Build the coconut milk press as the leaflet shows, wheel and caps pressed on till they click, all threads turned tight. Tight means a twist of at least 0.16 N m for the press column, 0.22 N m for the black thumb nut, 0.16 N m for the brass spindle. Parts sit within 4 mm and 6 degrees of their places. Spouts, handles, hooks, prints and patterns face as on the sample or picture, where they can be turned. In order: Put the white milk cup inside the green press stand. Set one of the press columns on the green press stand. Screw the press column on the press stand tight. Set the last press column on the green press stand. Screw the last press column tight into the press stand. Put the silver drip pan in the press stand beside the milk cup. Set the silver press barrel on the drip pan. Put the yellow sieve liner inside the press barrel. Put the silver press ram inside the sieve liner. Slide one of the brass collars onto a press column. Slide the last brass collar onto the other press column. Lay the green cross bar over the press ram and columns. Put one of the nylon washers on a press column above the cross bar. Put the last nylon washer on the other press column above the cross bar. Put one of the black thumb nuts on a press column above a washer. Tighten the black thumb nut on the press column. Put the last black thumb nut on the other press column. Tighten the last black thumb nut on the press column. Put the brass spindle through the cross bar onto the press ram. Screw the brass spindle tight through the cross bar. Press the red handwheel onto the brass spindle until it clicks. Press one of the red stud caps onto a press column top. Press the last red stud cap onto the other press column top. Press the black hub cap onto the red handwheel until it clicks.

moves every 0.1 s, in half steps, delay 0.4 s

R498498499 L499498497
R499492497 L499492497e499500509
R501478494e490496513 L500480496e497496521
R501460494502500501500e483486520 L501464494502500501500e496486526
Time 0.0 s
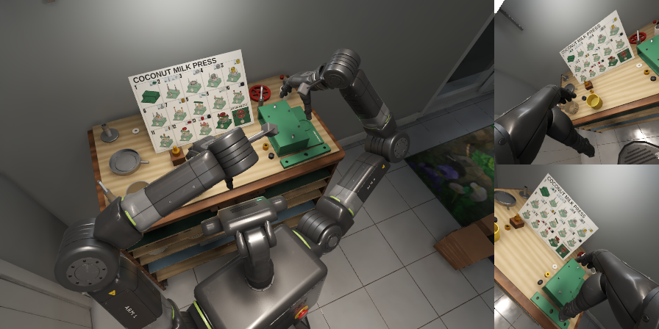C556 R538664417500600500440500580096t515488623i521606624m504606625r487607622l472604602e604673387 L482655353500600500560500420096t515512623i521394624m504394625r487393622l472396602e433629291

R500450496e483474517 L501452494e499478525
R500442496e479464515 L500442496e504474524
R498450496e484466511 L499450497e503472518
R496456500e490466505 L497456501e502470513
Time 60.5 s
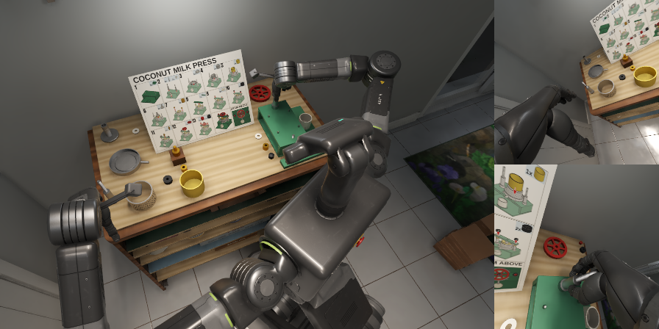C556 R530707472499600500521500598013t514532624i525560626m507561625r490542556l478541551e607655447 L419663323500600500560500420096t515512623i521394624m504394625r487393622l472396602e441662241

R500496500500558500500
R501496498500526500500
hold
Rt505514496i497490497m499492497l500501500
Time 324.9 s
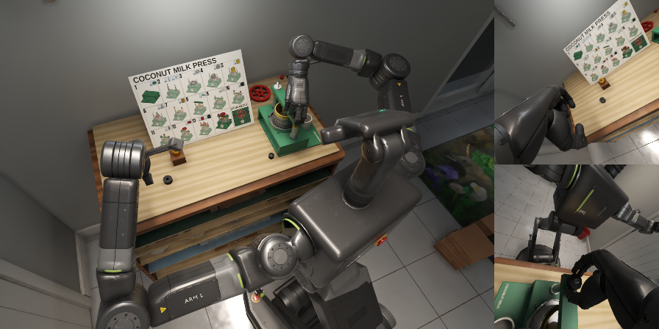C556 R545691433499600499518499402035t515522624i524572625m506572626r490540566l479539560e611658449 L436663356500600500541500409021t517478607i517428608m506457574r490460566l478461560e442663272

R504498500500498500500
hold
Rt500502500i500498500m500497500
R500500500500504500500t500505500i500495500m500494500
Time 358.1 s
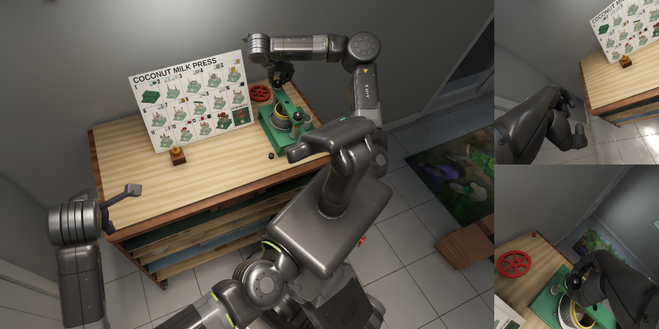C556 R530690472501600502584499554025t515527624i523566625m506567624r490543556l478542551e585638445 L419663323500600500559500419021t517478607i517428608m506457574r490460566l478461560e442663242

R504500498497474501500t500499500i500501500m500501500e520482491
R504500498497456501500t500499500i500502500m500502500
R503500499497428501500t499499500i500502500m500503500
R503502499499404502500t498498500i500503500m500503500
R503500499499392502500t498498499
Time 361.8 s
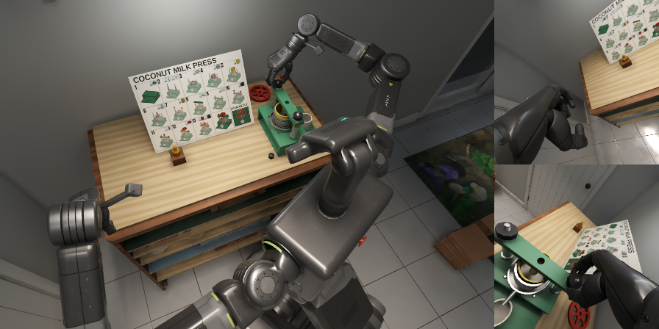C556 R531690472501600500406501465026t515527624i524567625m506568625r490541564l479539557e614656445 L420663323500600500559500419021t517478607i517428608m506457574r490460566l478461560e442663242

R502498501500598500500
R503498499500600500500t502519494m499489496r500501497l500500498
R503498499501602498500
R502498501499602497500e442446514
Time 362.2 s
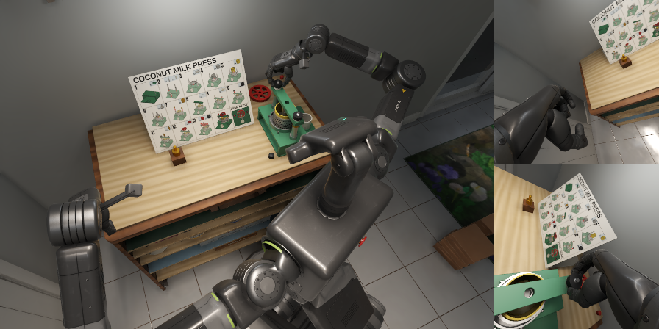C556 R530690472500600500411500545025t515527624i524567625m507567626r490540560l479540554e626658440 L419663322500600500559500419021t517478607i517428608m506457574r490460566l478461560e442663242

R502498501498604499500r500501498l500501499
R502498501500606500500t501516495i498490497m500491496e411440512
R502498501501606498500t501513497i499492498m500493498l500501499
R502498501501608498500r499501499l500501499e401456506
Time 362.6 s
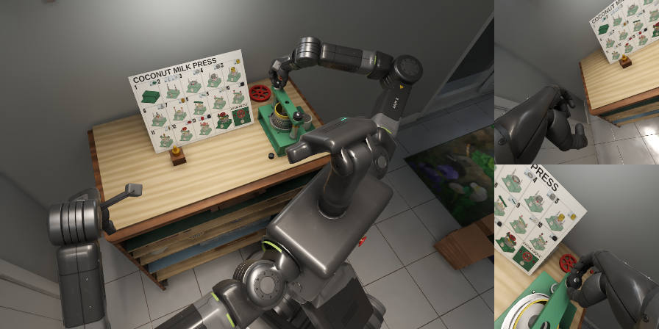C556 R530690472499600500457500590025t515527624i524567626m506567626r490541558l479540553e622655442 L419663323500600500559500419021t517478607i517428608m506457574r490460566l478461560e442663242

R503498499500606500500m500493498
R503498499500592500500t501514496e424478499
R503498499498574499500e440474492
R504498500500544500500
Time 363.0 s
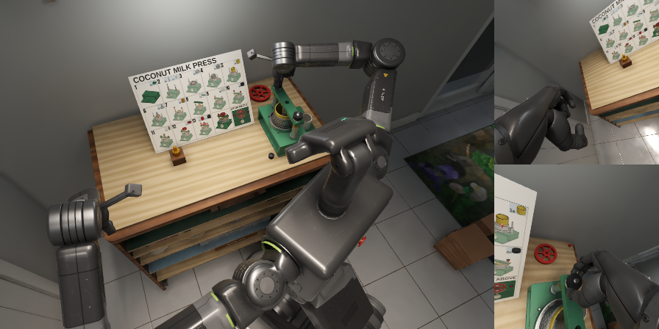C556 R530690472500600500543500590026t516526624i524566625m506567625r490542556l478541551e598640445 L419663323500600500559500419021t517478607i517428608m506457574r490460566l478461560e442663242

hold
hold
Rt502516496
Rt501513497i498494498m500494498
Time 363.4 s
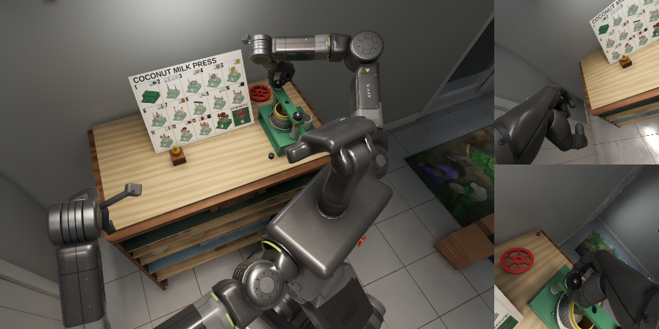C556 R530690472500600500582500557026t515526624i525566625m506567625r489543556l478542551e587636444 L419663323500600500559500419021t517478607i517428608m506457574r490460566l478461560e442663242

R503498499500496500500t500504499i499498499m500498499
R503498499500490500500t500499500i500501500m500501500
R503498499499474502500t500499500i500501500m500501500e518494497
R503498499499456502500t500498500i500502500m500502500
R503498499500430500500t500498500i500502500m500503500
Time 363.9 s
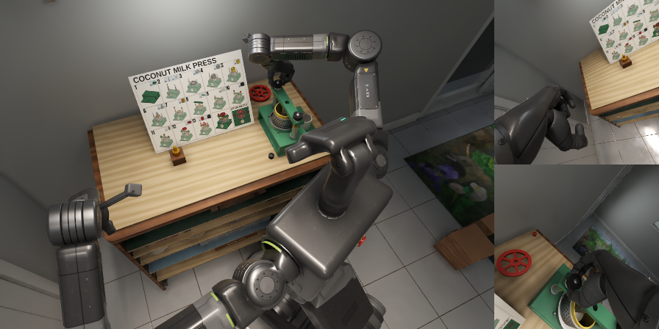C556 R530690472500600500584500555026t515525624i524566625m507567625r489543556l478542551e585636444 L419663323500600500559500419021t517478607i517428608m506457574r490460566l478461560e442663242

R503498499500408500500t500497500i500503500m500503500
R503498499500398500500t500499500e593530497
R503500499500394500500
R503500499500394500500i500502500m500501500r500498503l500499501
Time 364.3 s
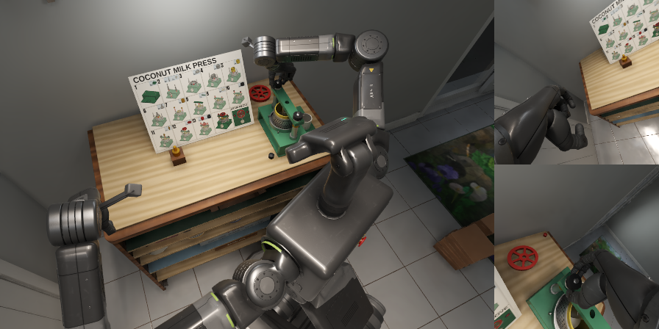C556 R530690472500600500567500574030t516523624i524568625m507569625r489543556l478542551e589635444 L419663322500600500559500419021t517478607i517428608m506457574r490460566l478461560e442663242

R502498501500394500500i500501500r500498506l501498505e589560488
R502498501501398503500r500499505l500499504
R502500501499400502500r500500503l501498504
R502500501500404500500r500500502l501499504
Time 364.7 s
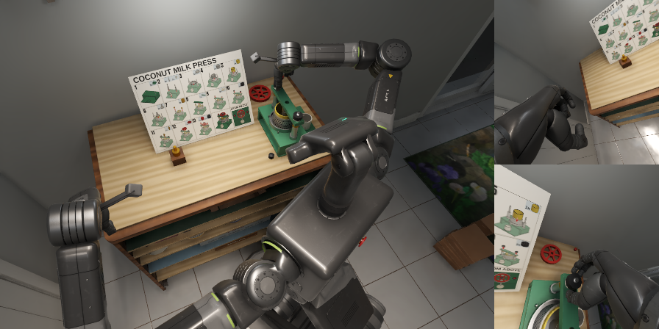C556 R530690472501600500487500599035t516522624i524571625m507571626r490542556l478542551e613646443 L420663322500600500559500419021t517478607i517428608m506457574r490460566l478461560e442663242

R501498503500406500500l501499504
R501500503500406500500r500500502
R499500502500406500500i499500500r500500502
R499498502500402500500r500500502
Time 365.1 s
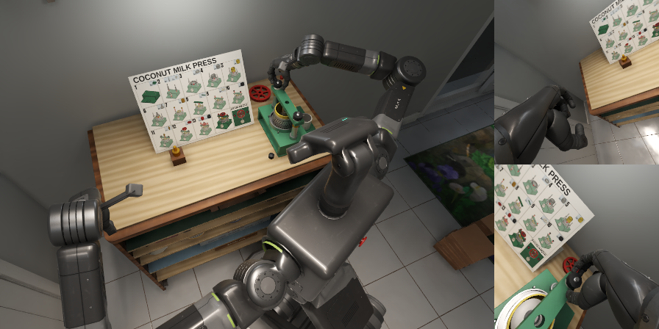C556 R531690472500600500429500570035t516522624i524572625m507572626r490541561l478539556e623655441 L420663322500600500559500419021t517478607i517428608m506457574r490460566l478461560e442663242

R499498502500398500500r500500502
R500500500500394500500
R498500499500392500500
R498498499499400502500
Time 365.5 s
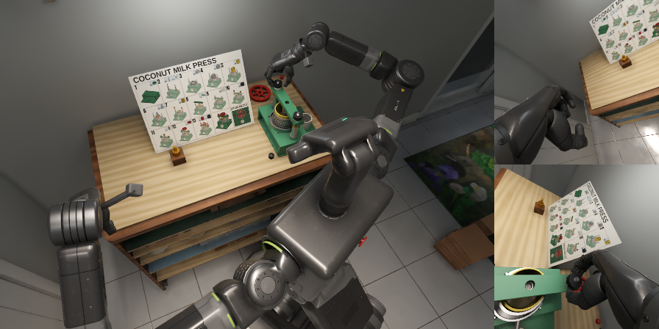C556 R531690472501600500400501499035t516522624i524572625m507572626r490541564l479539559e622658442 L420663323500600500559500419021t517478607i517428608m506457574r490460566l478461560e442663242

R498498499499412502500
R500500500500436500500
R500498500501468498500
hold
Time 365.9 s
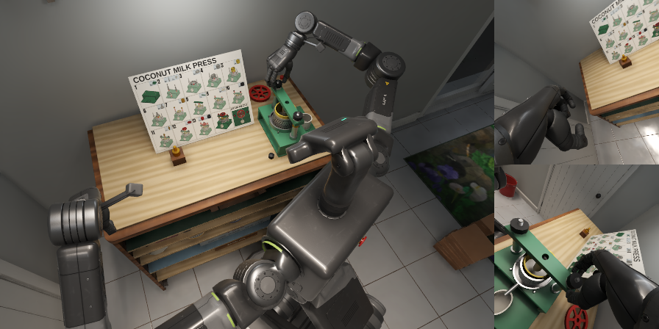C556 R531690472500600500430500429036t516522624i523572626m506572626r490541565l479539559e606655448 L420663323500600500559500419021t517478607i517428608m506457574r490460566l478461560e442663242

hold
hold
R501500498502504501500t499504500i500495500m500494500
R501500498502510501500
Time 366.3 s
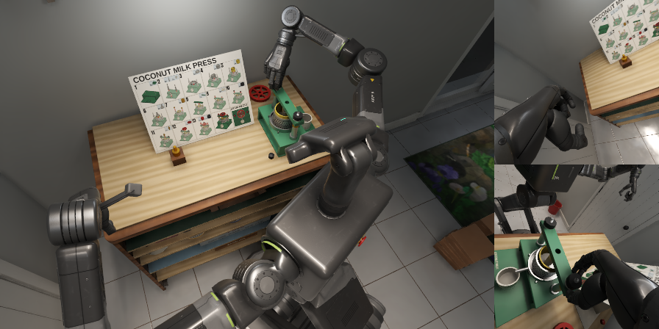C556 R530690472500600500453500412036t516522624i523572626m507572626r490541565l479539559e597655450 L419663323500600500559500419021t517478607i517428608m506457574r490460566l478461560e442663242

R503498499500526500500t500504500i500495500m500494500
R502498501500544500500t500504500i500499500m500500499e543498491
R503498502500570500500i500497499m500496498
R503500502499594502500t501511497i499493498m499492497r500500498l500500498
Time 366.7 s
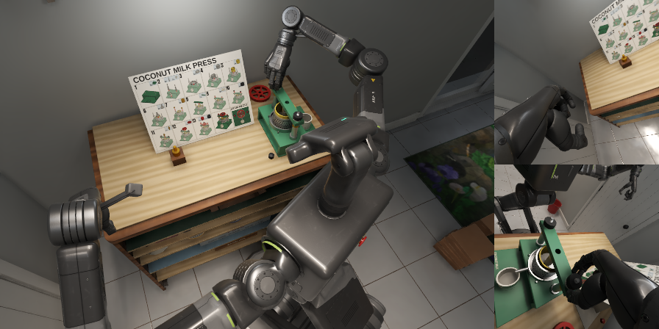C556 R530690472500600500450500413030t515524624i523569626m507569626r490541565l479539559e598655450 L419663323500600500559500419021t517478607i517428608m506457574r490460566l478461560e442663242

R503500499501604503500t503518495i499489497m499488496r500500497l501500497
R503498499502606501500t503519494i499489497m499488496
R503498499499602502500t503519494i498488497m500488496r500500497l501501497e560510473
R501498498499600502500r500500497
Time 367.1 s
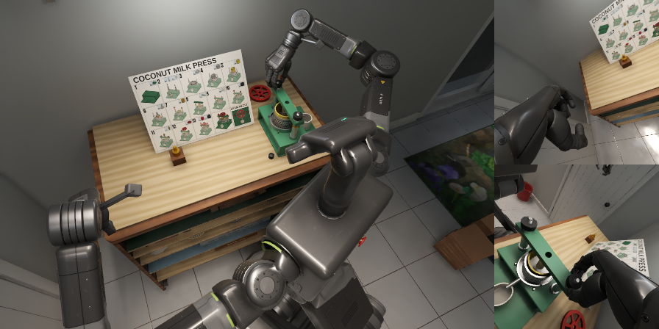C556 R530690472501600500415500447027t514526624i524568625m507568625r490541565l479539559e611657447 L419663323500600500559500419021t517478607i517428608m506457574r490460566l478461560e442663242

R501498498500596500500l500500498
R501498498500598500500r500501497l500500498
R501498498500600500500
R501498498500600500500r500501497l500501498
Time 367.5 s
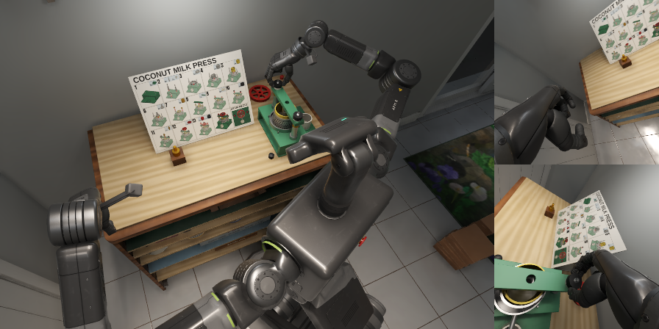C556 R531690472500600500401500511025t514528624i524568625m506568625r490541562l479539556e623659442 L419663323500600500559500419021t517478607i517428608m506457574r490460566l478461560e442663242

R500498500500602500500e452454513
R500498500501604498500
R500498500501606498500r500501498l500501499
R502498501500606500500t502512497i499491498m499492498l500501499e408448513
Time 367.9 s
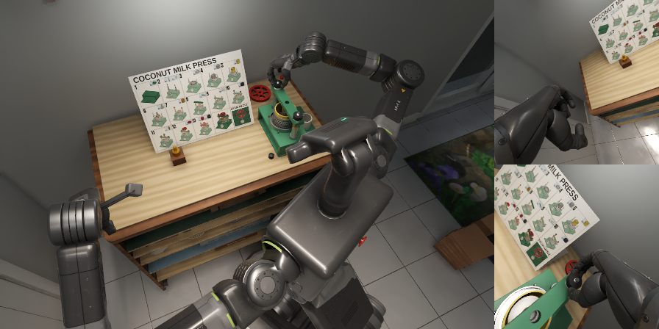C556 R530690472500600499433500574025t514528624i524568625m507568625r490541559l479540553e624658441 L420663323500600500559500419021t517478607i517428608m506457574r490460566l478461560e442663242

R502498501500608500500t502513497l500501499
R502498501500606500500r500501499e406462504
R501500498498600499500e412460496
R501500498498584499500e428466492
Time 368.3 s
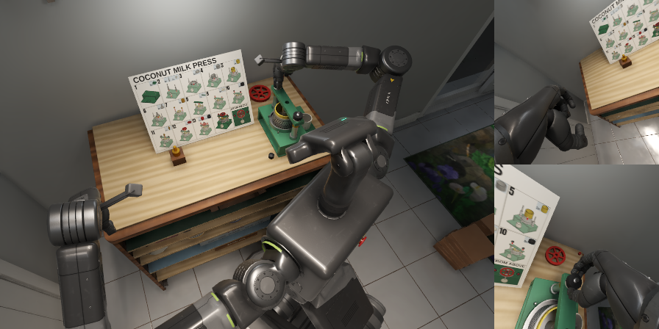C556 R530691472499600500515500599025t515527624i524567625m506567625r490542556l478541551e606646445 L419663323500600500559500419021t517478607i517428608m506457574r490460566l478461560e442663242

R503498499500560500500
R503498499500528500500e477490496
hold
hold
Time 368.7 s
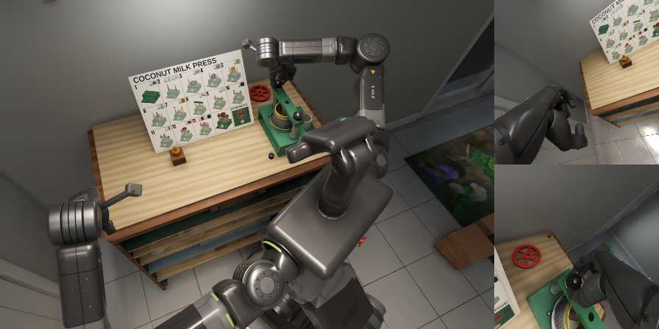C556 R530691472500600500572500570025t515526624i524567625m506566626r490543556l478542551e592639445 L419663323500600500559500419021t517478607i517428608m506457574r490460566l478461560e442663242

hold
R502498501502496501500t501507498i499496499m500497499
R502498501502490501500t499500500i500500501m500500501
R503498499500476500500t500499500i500501500m500501500
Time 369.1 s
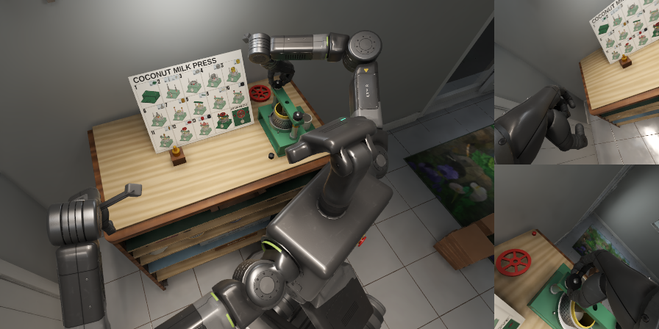C556 R530690472500600500584500554025t515526624i524567626m506566626r490543556l478542551e585636444 L419663323500600500559500419021t517478607i517428608m506457574r490460566l478461560e442663242

R503500499500458500500t500499500i500502500m500502500
R502500501500430500500t500498500i500502499m500503499
R502500501500408500500t500497500i500503500m500503500e578516498
R503498499500398500500t500497500i500503500m500503500
R503498499500394500500i500502500
